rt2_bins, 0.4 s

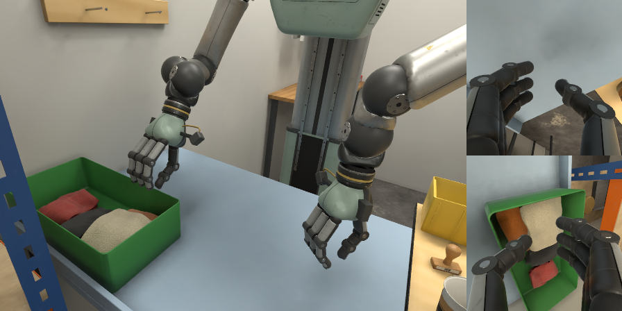R 566 -155 177, 52 0 -85, 85 -1 52, 32, tips 0 -26 145, 23 24 147, 0 24 147, -23 24 147. L 467 223 113, 14 0 -99, -70 71 -10, 28, tips 0 24 145, 23 -22 147, 0 -22 146, -23 -22 147. Base. Camera 922 271 506, -76 -47 -44, -55 83 5

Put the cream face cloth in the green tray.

0 123 134 128 130 128 132 170 128 123 128 128 133 128 128 133 128 128 133 128 127 128 130 130 127 117 175 128 133 128 128 122 128 128 123 128 128 122 128 128 128 128
